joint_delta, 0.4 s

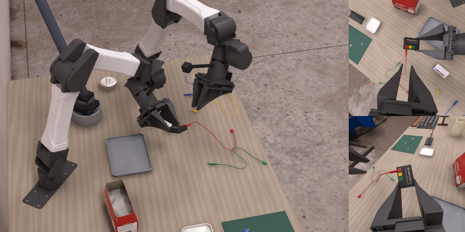R joints 67 21 103 60 149 -90, 347 -50 141, 78 -37 -51, -38 -92 8, 34. L joints 26 29 60 79 63 86, 396 7 198, -4 -49 -87, -85 48 -23, 20. Camera 908 -1196 1311, -33 67 -66, 90 44 0

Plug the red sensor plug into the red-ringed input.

R551364638469401461490 L438429570490550310500
